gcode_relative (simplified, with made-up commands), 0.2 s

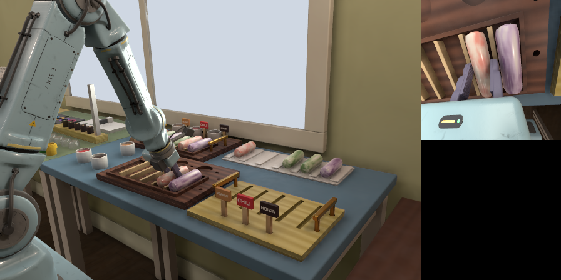R 518 40 49, 47 2 -88, 4 -100 0, 32. Base. Camera -89 -628 415, 72 63 -29, 65 -76 -5

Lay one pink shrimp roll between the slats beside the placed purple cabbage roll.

G91 G1 X0.1 Y0.5 Z-0.2 A0.0 B-0.2 C0.0 S31.2
